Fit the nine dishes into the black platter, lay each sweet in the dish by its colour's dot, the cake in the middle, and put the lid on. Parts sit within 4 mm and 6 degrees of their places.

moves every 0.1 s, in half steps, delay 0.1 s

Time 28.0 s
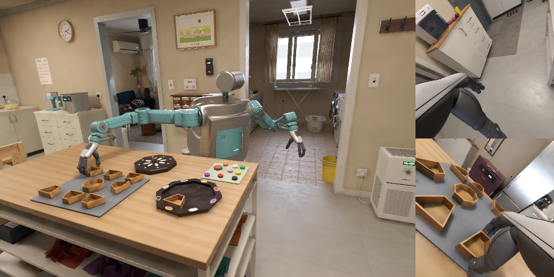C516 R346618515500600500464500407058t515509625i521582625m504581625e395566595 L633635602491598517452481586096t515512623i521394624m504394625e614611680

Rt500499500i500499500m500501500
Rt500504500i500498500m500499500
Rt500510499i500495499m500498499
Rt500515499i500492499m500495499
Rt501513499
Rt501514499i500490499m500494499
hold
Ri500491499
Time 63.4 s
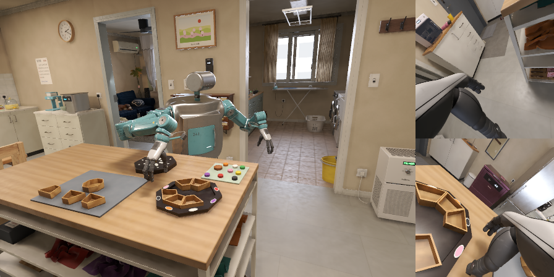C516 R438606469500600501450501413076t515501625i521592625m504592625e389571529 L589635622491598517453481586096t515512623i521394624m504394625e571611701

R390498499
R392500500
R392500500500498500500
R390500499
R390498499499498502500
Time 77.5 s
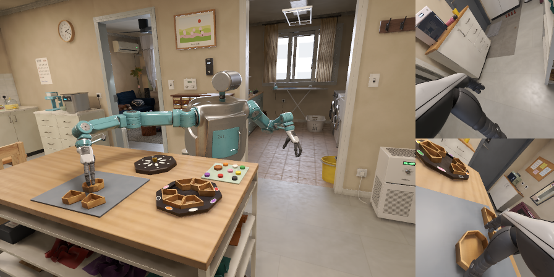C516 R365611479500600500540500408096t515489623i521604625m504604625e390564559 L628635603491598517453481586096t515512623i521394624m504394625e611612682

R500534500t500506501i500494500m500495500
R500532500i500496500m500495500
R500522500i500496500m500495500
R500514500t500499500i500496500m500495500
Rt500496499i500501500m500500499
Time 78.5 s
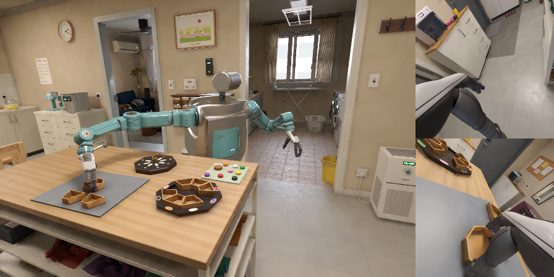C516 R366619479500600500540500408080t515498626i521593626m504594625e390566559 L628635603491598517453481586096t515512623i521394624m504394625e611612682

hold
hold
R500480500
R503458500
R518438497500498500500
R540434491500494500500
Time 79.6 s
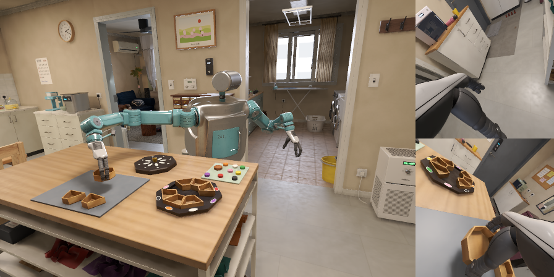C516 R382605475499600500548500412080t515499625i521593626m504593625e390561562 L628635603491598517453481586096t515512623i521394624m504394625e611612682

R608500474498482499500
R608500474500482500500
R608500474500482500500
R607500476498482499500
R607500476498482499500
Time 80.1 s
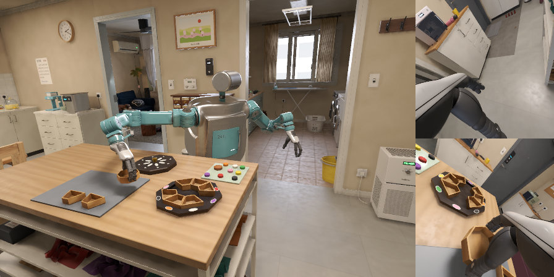C516 R413605468499600500563501422080t515499625i521593626m504593625e391561556 L628635603491598517453481586096t515512623i521394624m504394625e611612682

R607500476501482498500
R608500474501484498500
R608500474500484500500
R607500476498482499500
R607500476498482499500
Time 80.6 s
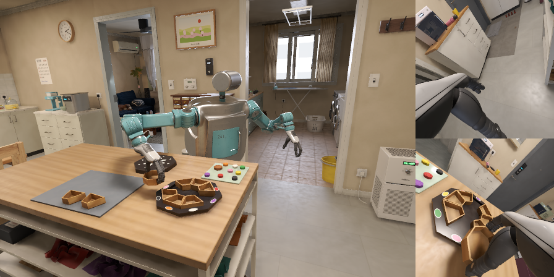C516 R442605462499600500574500433080t515499625i521593626m504593625e397565542 L628635603491598517453481586096t515512623i521394624m504394625e611612682

R605502475500482500500
R599506477500484500500e546516440
R586510479498486499500
R560518487497490500500
R536526490
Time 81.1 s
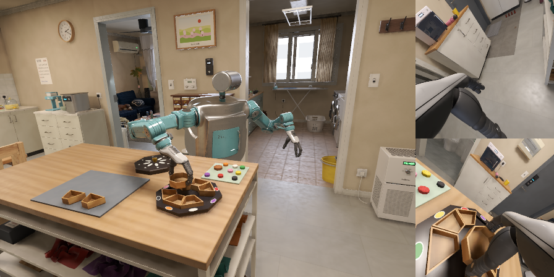C516 R468606456500600499584500445080t515499625i521593626m504593625e408570526 L628635603491598517453481586096t515512623i521394624m504394625e611612682

R517518495500498500500
R506508499
hold
hold
hold
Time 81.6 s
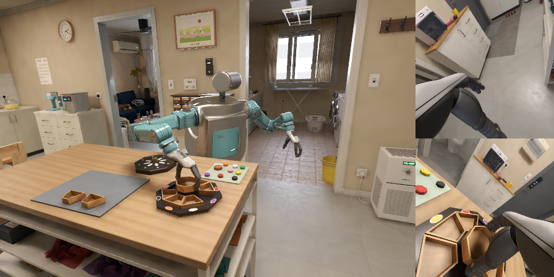C516 R473610455499600499585500447080t515499625i521593626m504593625e411572523 L628635603491598517453481586096t515512623i521394624m504394625e611612682

hold
R500506500
R502512501
R500516503
R500518500
R500526500
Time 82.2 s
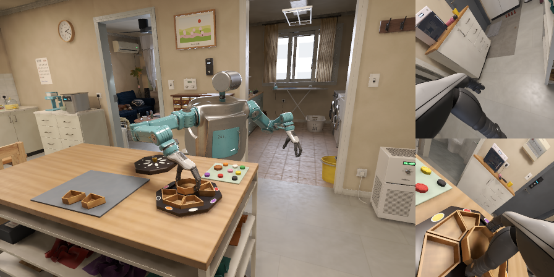C516 R473612455499600499585500447080t515499625i521593626m504593625e411572524 L628635603491598517453481586096t515512623i521394624m504394625e611612682

R500532500
R500528500
R500520500
R500512500
R500506500
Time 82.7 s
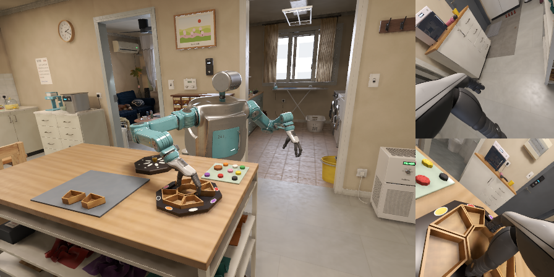C516 R473619455499600499585500447080t515499625i521593626m504593625e410573524 L628635603491598517453481586096t515512623i521394624m504394625e611612682

R500502500
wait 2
R500502500t500508501i500494501m500497500
Rt500499500i500499500m500499500
R500502500i500501500m500501500
Rt500499500i500502500m500502500
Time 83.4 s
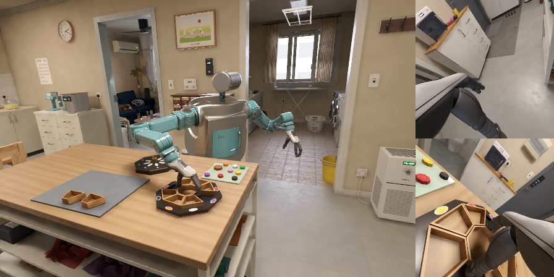C516 R473619455499600499585500447081t515497625i521593626m504594625e410574524 L628635603491598517453481586096t515512623i521394624m504394625e611612682

Rt500499500i500502500m500503500
R500494500t500498500i500503500m500503500
R500470500t500497500i500503500m500503500
R500448500i500505500m500505500
R502458501i500504500
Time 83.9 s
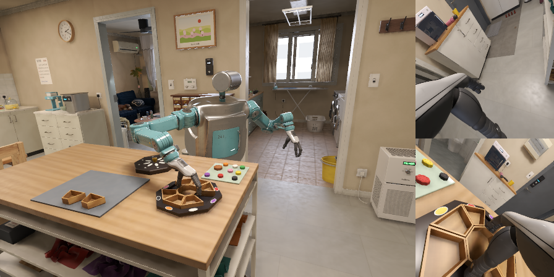C516 R473617455499600499585500447089t515494625i521598625m504598625e410573524 L628635603491598517453481586096t515512623i521394624m504394625e611612682

hold
Rt500499500
hold
hold
R489484501501504498500t500505500i500494500m500494500
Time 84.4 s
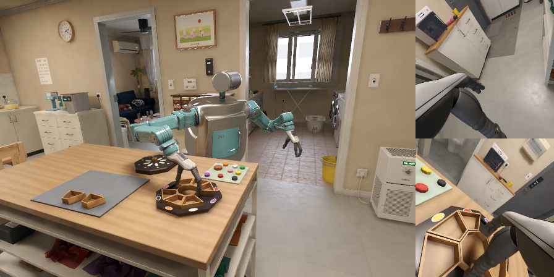C516 R473612455499600499585500447094t515492624i521602625m504601625e411572524 L628635603491598517453481586096t515512623i521394624m504394625e611612682

R473470501501510498500t500511500i500489500m500489500
R448470501500518500500t500511500i500489500m500488500
R422482504500526500500t500510499i500490499m500488500
R404490505500532500500t500511500i500489500m500488500
R395496505500536500500t500512500i500489500m500488500
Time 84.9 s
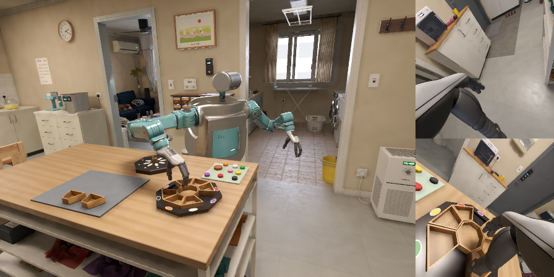C516 R460606455500600499576500435065t515506624i521587625m504586625e406570529 L628635603491598517453481586096t515512623i521394624m504394625e611612682

R394500507500538500500t500512500i500488500m500488500
R394502507502538501500t500510500i500488500m500488500
R393500506500536500500t500509500i500488500m500489500
R393500506500536500500t500509500i500495500m500495500
R393500506500538500500t500499500m500499500
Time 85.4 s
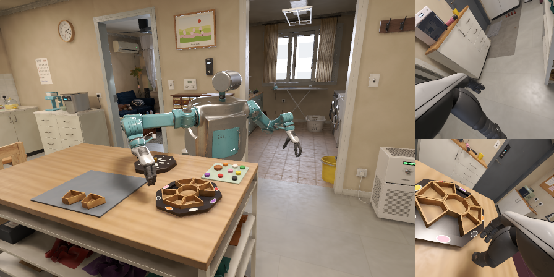C516 R432606457500600499550500413031t515522625i521568626m504568625e396565543 L628635603491598517453481586096t515512623i521394624m504394625e611612682

R394500504500538500500t501509498i500492498m500496499e485494534
R394500504500536500500t500502500i500498500m500498500
R393500506500536500500t500506499i500497499m500498499
R393500506502538501500t501515496i499492497m500495498
R393498506502538501500t500501500i500499500m500499500
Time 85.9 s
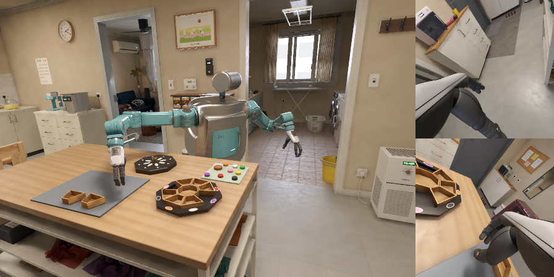C516 R404606458500600500518500402020t515529624i521564624m504565625e392562552 L628635603491598517453481586096t515512623i521394624m504394625e611612682

R393498506499536502500t500506499i500497500m500498500
R393500506499536502500t499492502i500506502m500503501
R394500504500538500500i500505501m500503501
R397500504500538500500
R404504505499534502500
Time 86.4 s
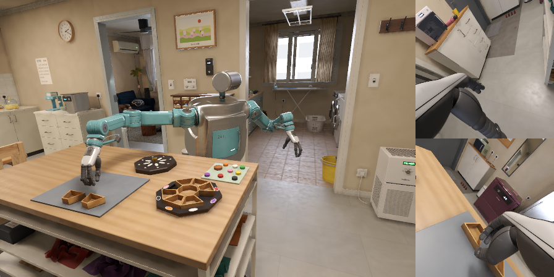C516 R376606459501600500484500401021t515530624i521565625m504565625e392561554 L628635603491598517453481586096t515512623i521394624m504394625e611612682

R414506505500530503500
R435514504502522501500
R459520503500514500500
R480514502
hold
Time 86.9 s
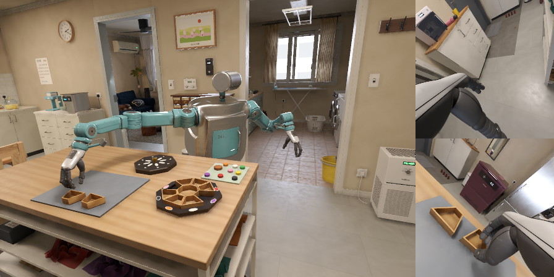C516 R358609460501600500464500407023t515528624i521566625m504566625e394563549 L628635603491598517453481586096t515512623i521394624m504394625e611612682

hold
R501500498
hold
R501508498t500505500i500496500m500495500
R500522497500502503500
R501532496i500496500m500495500
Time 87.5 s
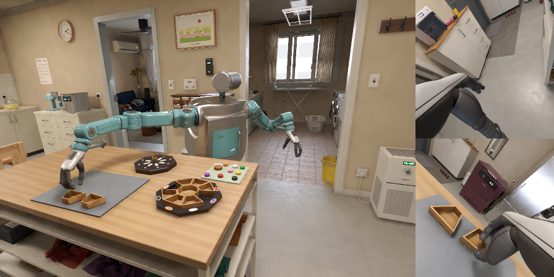C516 R358610460500600500464500407019t515530624i521564625m504564625e394563549 L628635603491598517453481586096t515512623i521394624m504394625e611612682

R501532498t500504500i500496500m500495500
R502526501i500496500m500495500
R499518502t500503500i500495500m500495500
R500512500t500503500i500495500m500495500
Rt500504500i500495500m500495500
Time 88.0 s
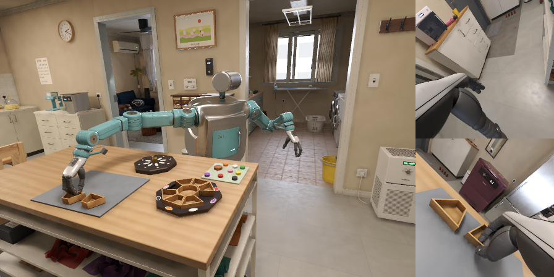C516 R358617460499600500463500407006t515536624i521558625m504556626e394564549 L628635603491598517453481586096t515512623i521394624m504394625e611612682

Rt500504500i500495500m500495500
Rt500504500i500495500m500499500
Rt500503499i500498499m500498499
Rt501508497i500496498m500497498
Rt501512495i499493496m500495497
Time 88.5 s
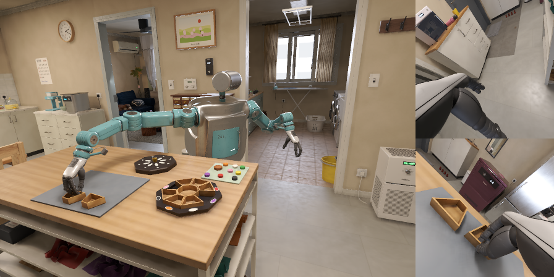C516 R358618460499600500463500407000t515538625i521553626m504553626e394564549 L628635603491598517453481586096t515512623i521394624m504394625e611612682

hold
Rt501512496i499492497m501495498
hold
hold
R500480500
R503460500
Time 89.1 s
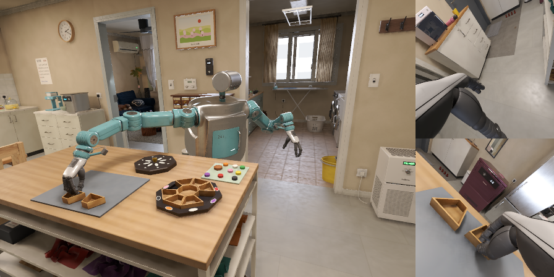C516 R358618460499600500463500407000t515539624i521553625m505552626e394564549 L628635603491598517453481586096t515512623i521394624m504394625e611612682

R514440501500494500500
R532434502500486500500
R560450505500472500500e491496524
R587474506500460500500
R602492508501452498500
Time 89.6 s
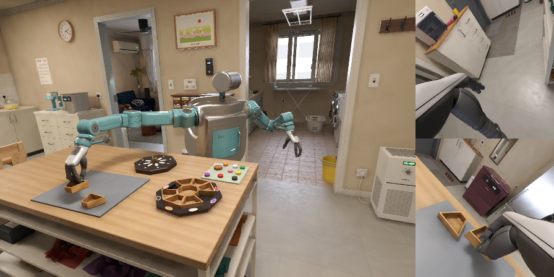C516 R365604460499600500473499404000t515539624i521553625m505552626e392562552 L628635603491598517453481586096t515512623i521394624m504394625e611612682

R605498510501452498500
R606502509500452500500
R606502509500452500500
R606502509501450498500
R605502510501450498500
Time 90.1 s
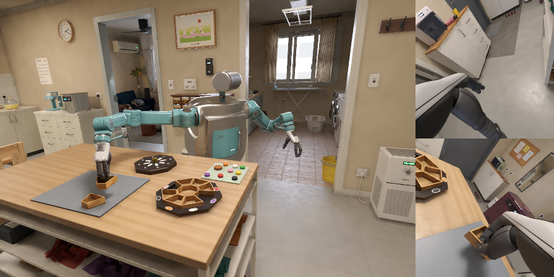C516 R392603463498600499516500401000t515539624i521553625m505552626e391561558 L628635603491598517453481586096t515512623i521394624m504394625e611612682

R605502510501452498500
R606502509501452498500
R605500507500452497500
R603500509498452499500
R603500509500452500500
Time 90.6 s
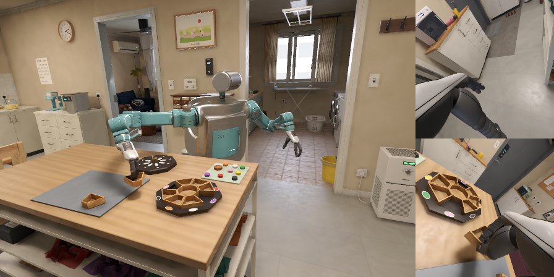C516 R420603465499600499557500418000t515539624i521553625m505552626e392562554 L628635603491598517453481586096t515512623i521394624m504394625e611612682

R603502509500452500500
R595506507501456498500
R582512507501462498500
R557520505500474500500
R536526503500484500500
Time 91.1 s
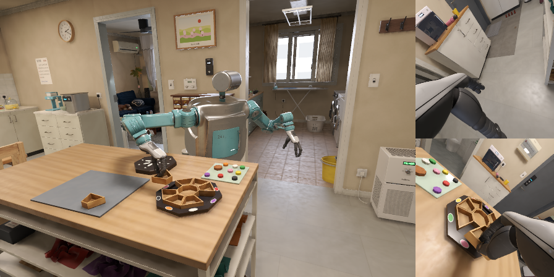C516 R445605468499600499585500447000t515539624i521553625m505552626e396565544 L628635603491598517453481586096t515512623i521394624m504394625e611612682

R516518503
Ri500493497m500494497
R500500500
hold
hold
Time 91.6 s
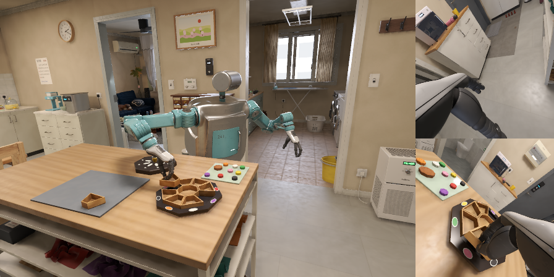C516 R450608468499600498588500453000t515539624i521553625m505552626e397566542 L628635603491598517453481586096t515512623i521394624m504394625e611612682

R498502499496498492500
R497504500491498485500
R497506503494498488500
R499510502
R501520498
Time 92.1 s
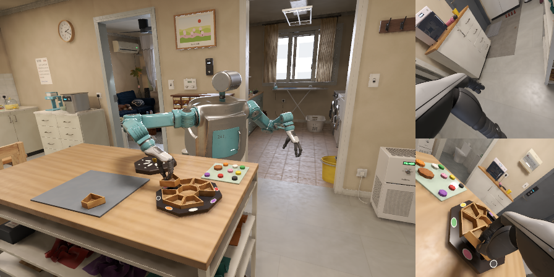C516 R450609468506600495589492454000t515539624i521553625m505552626e396565544 L628635603491598517453481586096t515512623i521394624m504394625e611612682

R503526500
R504520498
R507510495
R507504495
R507502498
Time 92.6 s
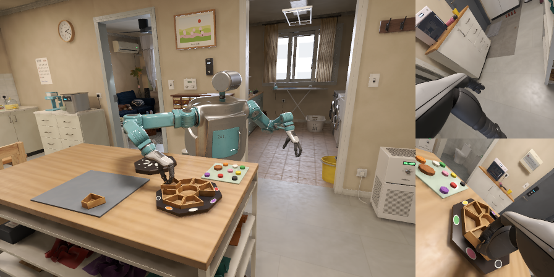C516 R450613468507600495589492455000t515539624i521553625m505552626e396566543 L628635603491598517453481586096t515512623i521394624m504394625e611612682

R504502498
R501504498
R500510500
R499516502
R499516502
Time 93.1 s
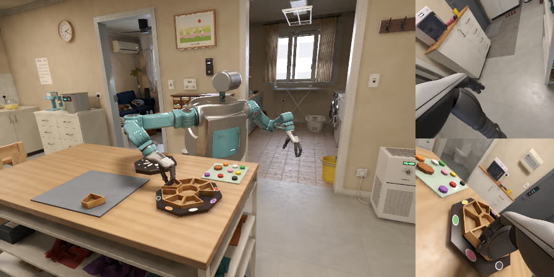C516 R452615467507600495589492455000t515539624i521553625m505552626e396566543 L628635603491598517453481586096t515512623i521394624m504394625e611612682

R499514502
hold
hold
R498500499
hold
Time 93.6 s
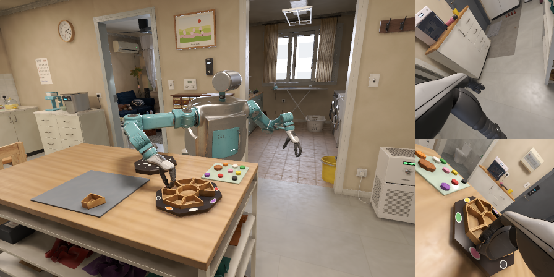C516 R451618468507600495589492455000t515539624i521553625m505552626e396566543 L628635603491598517453481586096t515512623i521394624m504394625e611612682

hold
R500500500
Rt501509497i499495498m500496498
Rt500503499i500498499m500499499
R500502500t500499500i500501500m500501500
Rt500499500i500501500m500501500
Rt500498500i500502500m500502500
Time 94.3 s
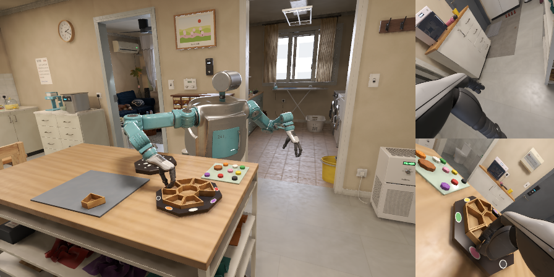C516 R451618467507600495589492455000t516538624i521554625m505553626e396566543 L628635603491598517453481586096t515512623i521394624m504394625e611612682

Rt500497500i500502500m500502500
R500498500t500493500i500506500m500507500
R500480500t500487501i500510500m500511500
R496460499500502500500t500488500
R478448495500514500500t500495500
R459448490502528501500t500501500
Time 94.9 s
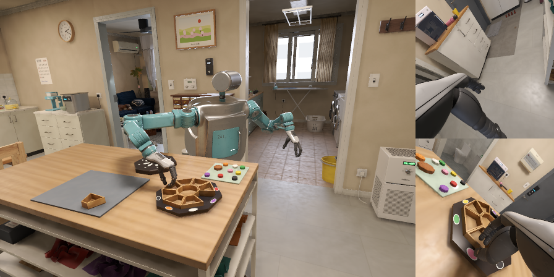C516 R451614467507600495589492454022t515527624i521564625m505564626e396566543 L628635603491598517453481586096t515512623i521394624m504394625e611612682

R437464485502542501500t500502500e487496526
R423484481502552501500
R418498480502554501500
R418502480503554503500
R417500479503556503500
